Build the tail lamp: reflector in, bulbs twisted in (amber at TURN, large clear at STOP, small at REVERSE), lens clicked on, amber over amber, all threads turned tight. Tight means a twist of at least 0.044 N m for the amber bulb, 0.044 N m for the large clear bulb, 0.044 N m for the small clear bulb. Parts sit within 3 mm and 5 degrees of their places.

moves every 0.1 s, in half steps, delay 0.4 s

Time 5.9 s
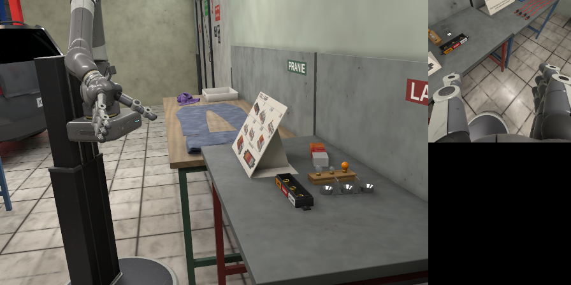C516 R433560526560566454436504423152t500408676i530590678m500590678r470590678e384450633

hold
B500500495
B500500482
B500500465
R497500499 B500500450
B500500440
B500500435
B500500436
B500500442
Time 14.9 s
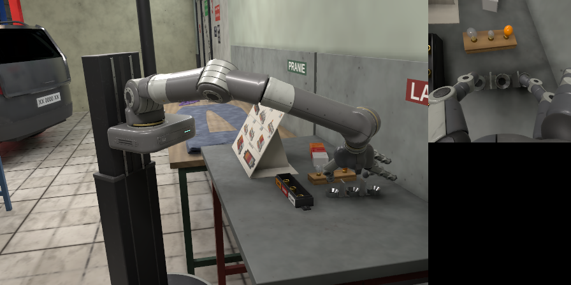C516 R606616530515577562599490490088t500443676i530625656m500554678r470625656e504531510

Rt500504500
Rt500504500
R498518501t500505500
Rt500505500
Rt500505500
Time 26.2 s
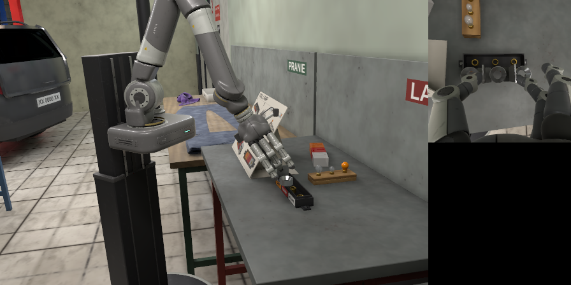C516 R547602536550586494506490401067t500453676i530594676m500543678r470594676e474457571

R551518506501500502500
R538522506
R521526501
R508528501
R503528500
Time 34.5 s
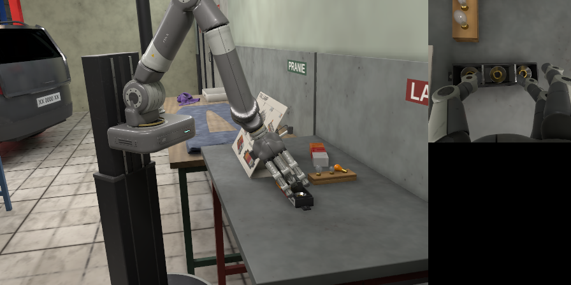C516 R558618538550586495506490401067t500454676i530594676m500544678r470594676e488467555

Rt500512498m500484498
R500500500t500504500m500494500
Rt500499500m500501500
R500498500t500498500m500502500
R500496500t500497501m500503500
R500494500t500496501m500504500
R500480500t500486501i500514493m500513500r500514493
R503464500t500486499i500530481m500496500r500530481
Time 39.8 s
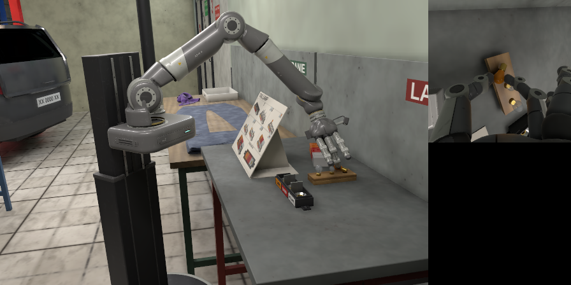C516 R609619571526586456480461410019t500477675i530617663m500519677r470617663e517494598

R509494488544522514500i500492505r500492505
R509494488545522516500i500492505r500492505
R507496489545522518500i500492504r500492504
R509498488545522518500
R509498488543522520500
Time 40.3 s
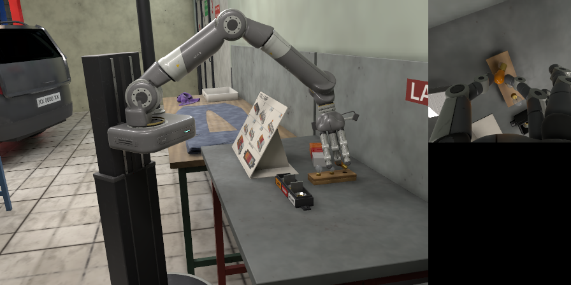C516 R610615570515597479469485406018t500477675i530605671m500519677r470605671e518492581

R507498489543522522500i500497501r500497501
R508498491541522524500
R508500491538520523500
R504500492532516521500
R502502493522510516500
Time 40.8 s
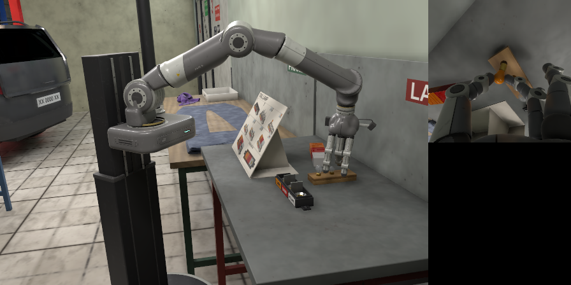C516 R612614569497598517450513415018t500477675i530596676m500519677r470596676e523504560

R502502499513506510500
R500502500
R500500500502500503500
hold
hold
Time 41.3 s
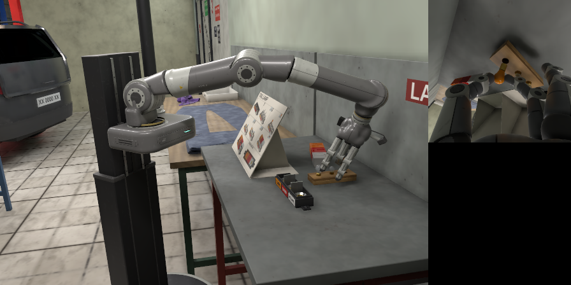C516 R613613567484588544434524428018t500477675i530594676m500519677r470594676e529527552

hold
hold
R500502497502500499500
R502506496503500500500
R502508496504500502500
R503510498504500502500
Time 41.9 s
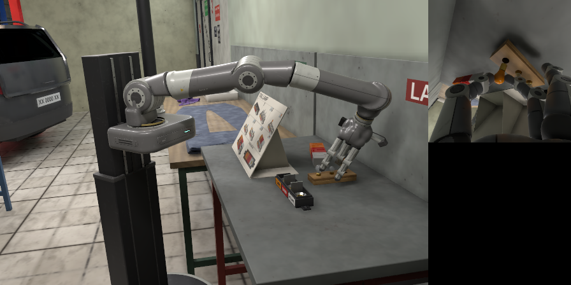C516 R613613567483587546434524429018t500477675i530594676m500519677r470594676e530532552

R502510496504500502500
R502510496
R502510496
R500510497
R500506497
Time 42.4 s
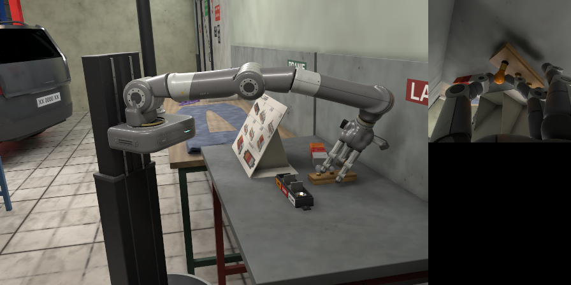C516 R614615566482586548433525430018t500477675i530594676m500519677r470594676e531537552

R500504500
hold
hold
hold
R500498500t500505498m500493498
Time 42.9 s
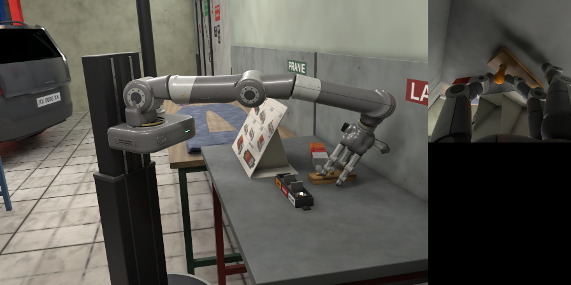C516 R614617565481585549433526430018t500477675i530594676m500519677r470594676e531544553

Rt500499500m500499500
R500496500t500498500m500501500
R500494500t500497500m500502500
R498486501499500498500t500496500m500504500
R498478501495500496500t500501500m500500499
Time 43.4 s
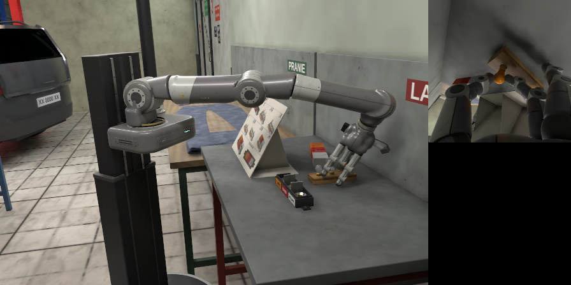C516 R614617566481585549433526430019t500477675i530594676m500519678r470594676e531544553

R498478501485500494500t500496500i500509496m500505500r500509496
R498486504477500490500i500519490m500505500r500519490
R498488507469498486500t500496500i500520489r500520489
R496488508461496482500i500517489r500517489
R496486508454496480500i500513490r500513490e470390549
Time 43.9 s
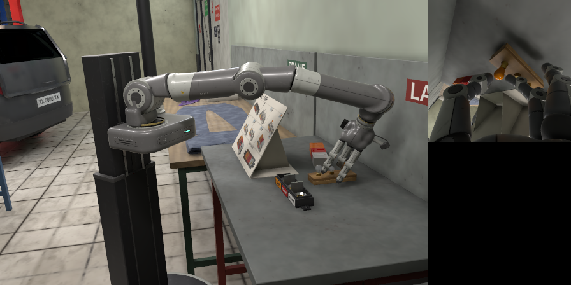C516 R614614566483587546434525429025t500474676i530594676m500522677r470594676e531537552

R496488508450498478500t500499500i500510492m500501500r500510492e469402562
R497488510454498480500
R498490507463498485500
R498494504474498490500i500501499r500501499
R500498500485498494500
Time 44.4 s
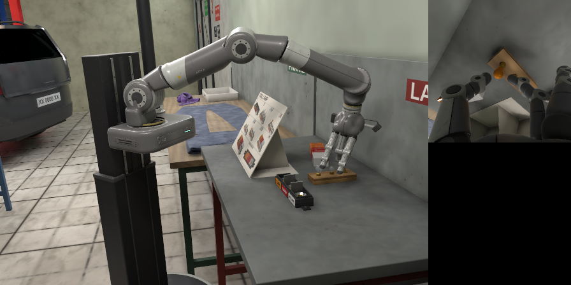C516 R614611567497599514438509422034t500470676i530619662m500527678r470619662e525509559

hold
R500500500497500500500i500502498r500502498
hold
hold
hold
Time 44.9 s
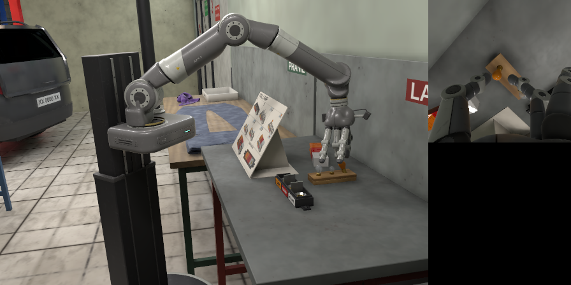C516 R613610568508599489440496420035t500470676i530623659m500528678r470623659e520496573

R498500504494498499500
R497502510486496498500
R495504516474492495500
R492508522462488494500
R492508526457486493500
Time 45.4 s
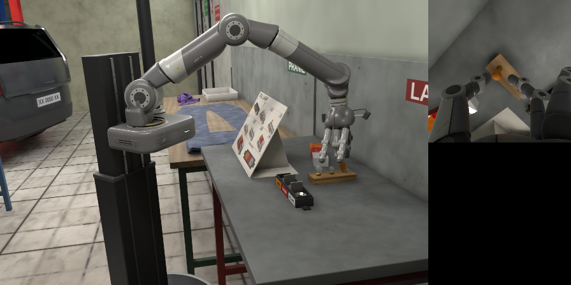C516 R613610567508599488440495420035t500470676i530623659m500528678r470623659e520496574

R493510523459488493500
R496516511468492495500
R500522500478494497500
R504524492
R504522489t500504500i500502498m500496500r500502498
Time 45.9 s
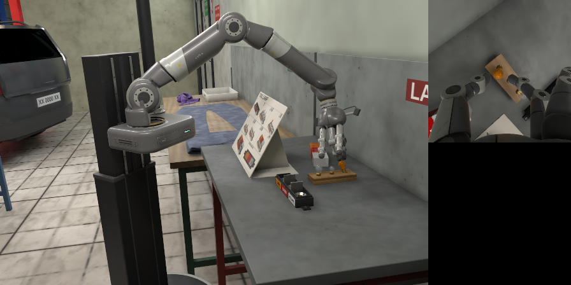C516 R612611572515591461447474419035t500470676i530623659m500528678r470623659e519495590

R503514488499500498500t500505500
R499510493m500496500
Rt500505500m500496500
R500500500t500505500m500496500
Rm500496500
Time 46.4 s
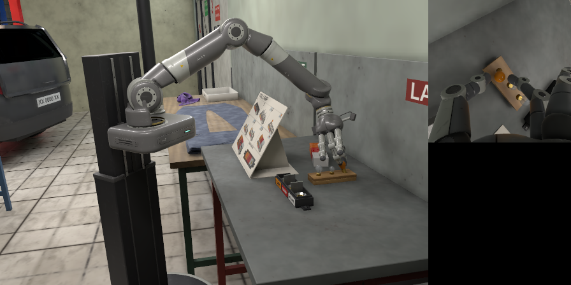C516 R613617571518585450449465421032t500471676i530623659m500527678r470623659e520500600

Rt500501500m500499500
Rt500503499i500501499m500493498r500501499
Rt500507497i500497502m500488495r500497502
R500498500t500509496i500493506m500485494r500493506
R500484500i500492506r500492506
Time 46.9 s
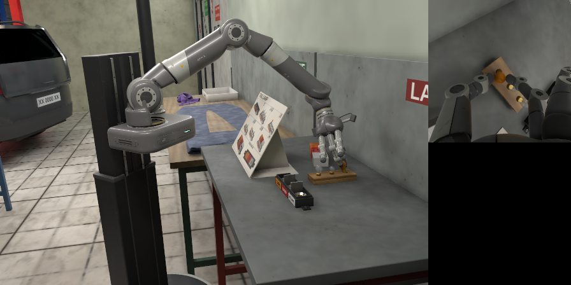C516 R613617571519584450449465421023t500476676i530622659m500523678r470622659e520500600

R499468498t500510497i500494505r500494505
R493448485506502501500i500495504r500495504
R487436467516508501500t500509497i500494504r500494504
R472432438523512500500
R452438418526514500500i500498501r500498501e457430409
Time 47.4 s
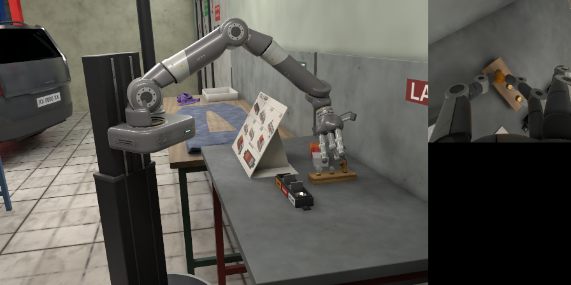C516 R613615571519584450449465421021t500477675i530613666m500521677r470613666e520499600

R427456420528516501500
R407476433530518502500
R392488459531518504500
R385496486529518505500
R381504506528518506500
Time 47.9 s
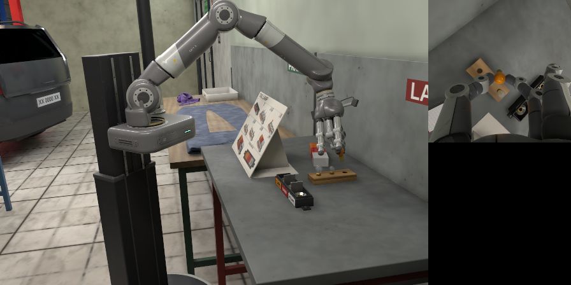C516 R605599557515592463442478422021t500477675i530603673m500521677r470603673e512485586

R384512520528516506500
R398530521529516508500
R417550517527516509500
R451558508518512506500
R480552503508506504500
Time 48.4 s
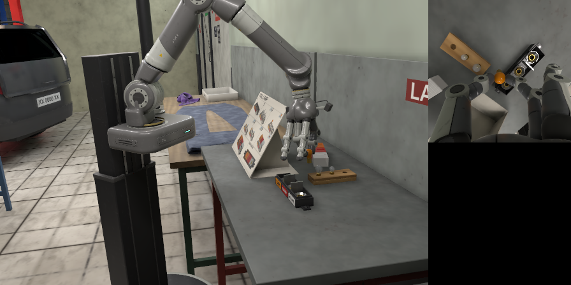C516 R574598551509599487430497429021t500477675i530603673m500521677r470603673e494468571

R495534504504502502500
R498516501
hold
R500502500
hold
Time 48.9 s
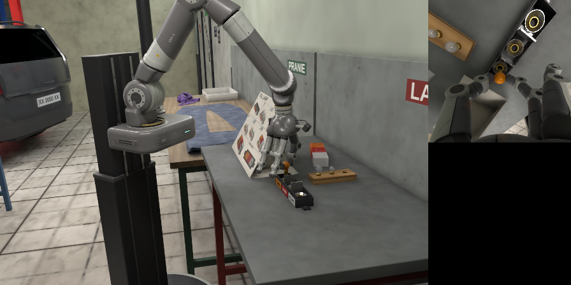C516 R559610555503600502423504436021t500477675i530603673m500521677r470603673e491467564

hold
hold
hold
R500502500496500501500
R503506500494500502500
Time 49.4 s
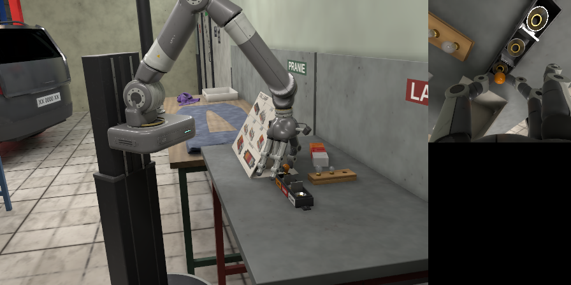C516 R559612555503600503423504437021t500477675i530603673m500521677r470603673e492468563

R504510502492500503500
R503510500492500503500
R501508502494500502500
R500510500496500501500
R500510500
R500510500
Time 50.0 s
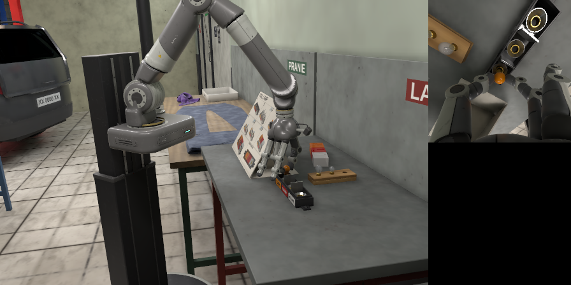C516 R560613555502600498423500436021t500477675i530603673m500521677r470603673e494469565

R500510500
R501508502
R501504502
hold
hold
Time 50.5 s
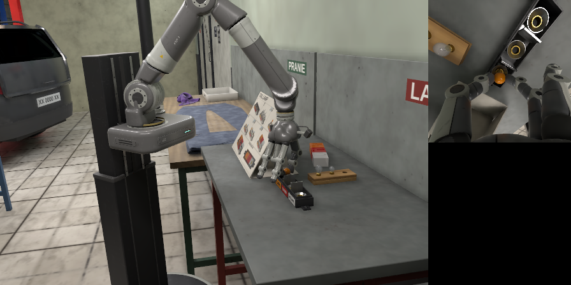C516 R560616555501600496423498436021t500477675i530603673m500521677r470603673e496471567

R500500500503500498500t500505498i500503498m500493498r500503498
R499498498508500497500t500501500i500501500m500499500r500501500
R499496498510500497500t500498500m500501500
R500496497510500497500t500499500
R500500500
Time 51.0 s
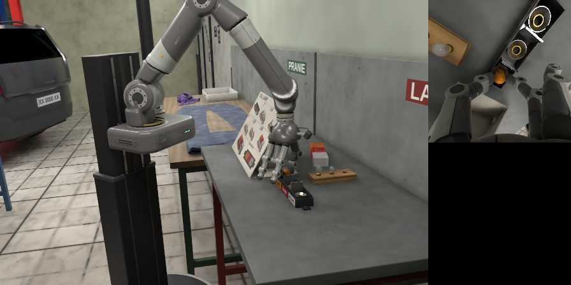C516 R560617555501600496423498436021t500477675i530603673m500521677r470603673e497471567

Rt500502500i500516488m500498500r500516488
R500506500t500507498i500517488m500490497r500517488
R499508498t500512496i500509494m500483494r500509494e503504490
R499506498t500513496i500496503m500481493r500496503
R502504499500502500500t500512496i500493505m500480493r500493505
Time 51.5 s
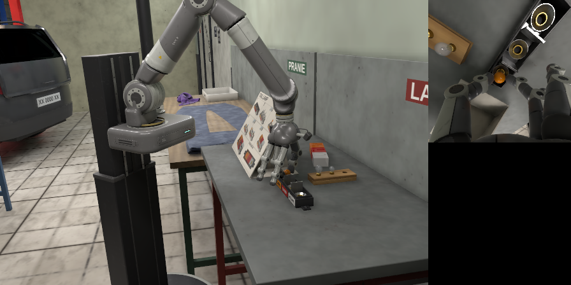C516 R560617555503600503423504437024t500476676i530604673m500523677r470604673e495471562

R503504500500508500500i500494504r500494504
R502504499500516500500i500494504r500494504
R500504500500526500500i500493504r500493504
R500504500500534500500
R500504500500542500500i500495503r500495503
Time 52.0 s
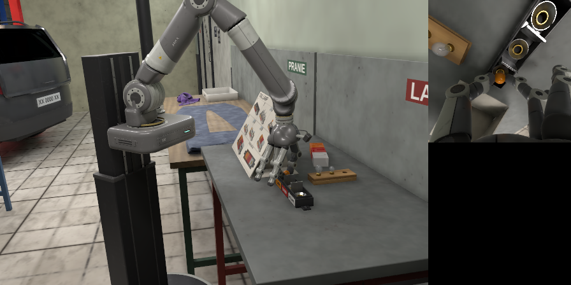C516 R559618555503600503422504438019t500479675i530611668m500521677r470611668e496472561

R500504500500544500500i500495503r500495503
R500504500498546501500
R500504500498546501500
R500504500500546500500
R500504500500546500500
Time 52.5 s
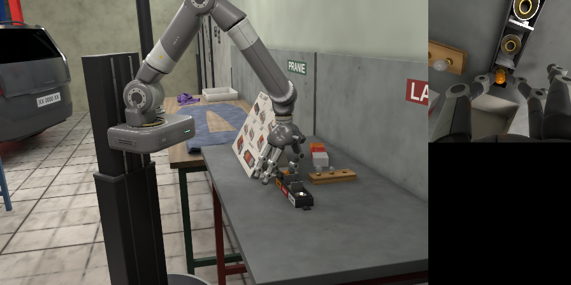C516 R559618555504600502407505464019t500479675i530603673m500521677r470603673e496471564

R500504500500544500500e509504538
R501504502500542500500e512506549
R501502502498538501500
R500502500498534501500e511508540
R500504500500526500500
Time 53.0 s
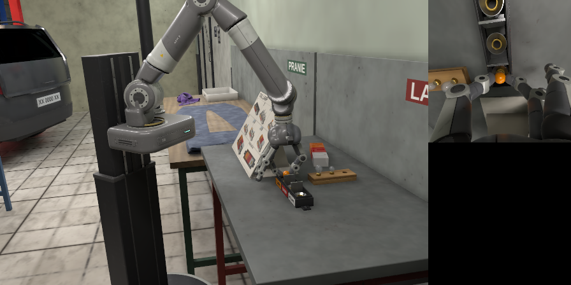C516 R559618555505600500400505506019t500479675i530600675m500521677r470600675e497471571

R501504502500518500500e507506525
R501502502500512500500
hold
hold
R501500502t500508497m500484494
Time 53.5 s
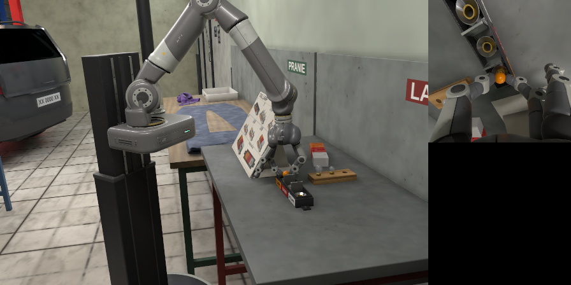C516 R559618555505600498407505535019t500479675i530600675m500521677r470600675e499472581

R501498502t500503499m500495498e501502512
R501496502t500499500m500501500e502502516
R500490500t500498500m500502500e499500516
R500480500t500496500m500503500e492494519
R500470500500498500500t500499500m500500499e485490519
R503462498498484497500t500493500i500511493m500504500r500511493
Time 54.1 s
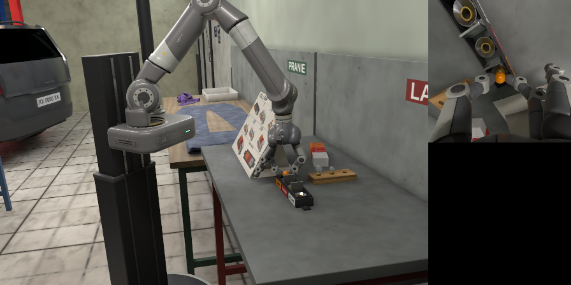C516 R559618555504600498408505538019t500479675i530600675m500521678r470600675e500473584

R508458497498470494500i500514491r500514491
R511458494495460491500t500494501i500515490m500504501r500515490
R514460495494454489500i500514489r500514489
R516464495491452489500i500512491r500512491
R521468494491452489500i500509493r500509493
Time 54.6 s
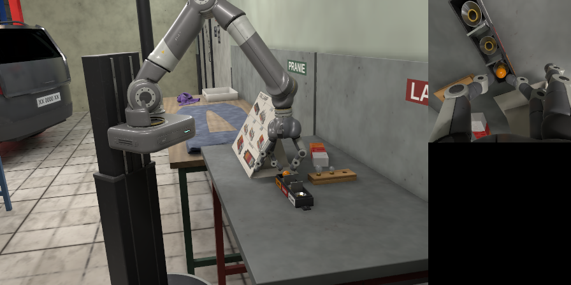C516 R560611555506600498406506534025t500476675i530601674m500524677r470601674e496470588

R525476496491452489500i500505496r500505496
R532482495490452490500
R537490499488454491500
R541496504488454494500i500502498r500502498
R543498507490452500500
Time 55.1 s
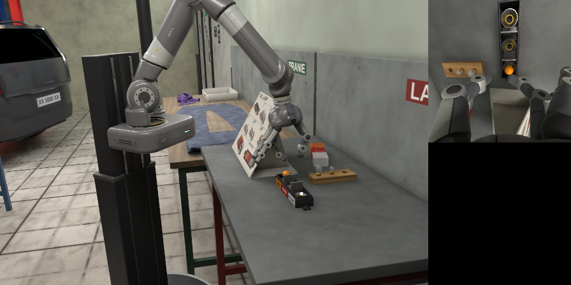C516 R565601554516599497402516491034t500470676i530623658m500527678r470623658e487464583

R543502507491452507500
R541506511493452513500
R539510515495454516500
R536516517495454516500
R532520518498454517500
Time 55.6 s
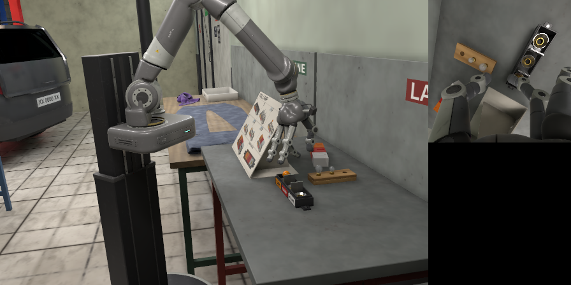C516 R575598554523597496418518446034t500470676i530623659m500528678r470623659e489465579

R530524519499454516500
R528524519499456516500
R519520515501466512500
R513514510501478507500
R506506505500488503500
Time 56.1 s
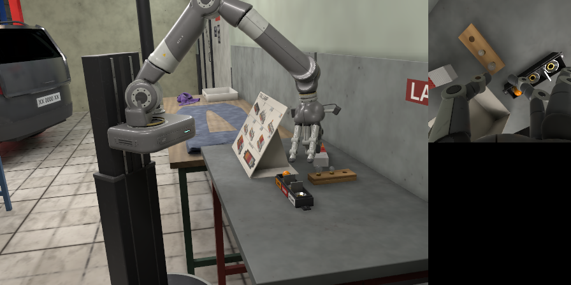C516 R585602558510600498449504414034t500470676i530623659m500528678r470623659e501474577

R502502503
R501500502
R500500500500500500500
hold
hold
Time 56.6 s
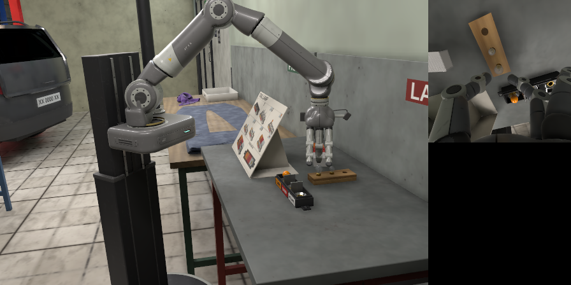C516 R590606562500600499475499403034t500470676i530623659m500528678r470623659e509481575

R500510500
R500522500
R500534500
R498538501
R498532501
R500524500t500505500i500502498m500496500r500502498
